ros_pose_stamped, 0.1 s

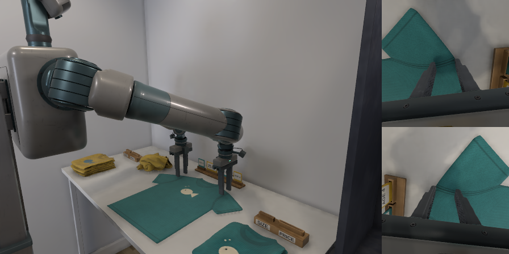R 706 -164 31, 0 0 -100, -100 -7 0, 46. L 685 135 31, 0 0 -100, 100 6 0, 46. Base. Camera -114 -859 582, 64 73 -22, 75 -66 -2
right_pose: {position: {x: 0.7056, y: -0.1640, z: 0.0312}, orientation: {x: 0.731, y: -0.683, z: 0.001, w: 0.002}}
right_gripper: {position: 0.0460}
left_pose: {position: {x: 0.6853, y: 0.1347, z: 0.0306}, orientation: {x: -0.685, y: -0.729, z: 0.000, w: 0.002}}
left_gripper: {position: 0.0460}
base: {forward: 0.0000, left: 0.0000, turn_left: 0.000}

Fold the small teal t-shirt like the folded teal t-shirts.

right_pose: {position: {x: 0.7050, y: -0.1648, z: 0.0192}, orientation: {x: 0.731, y: -0.683, z: 0.001, w: 0.003}}
left_pose: {position: {x: 0.6839, y: 0.1339, z: 0.0190}, orientation: {x: -0.685, y: -0.729, z: -0.001, w: 0.000}}
base: {forward: 0.0000, left: 0.0001, turn_left: 0.000}
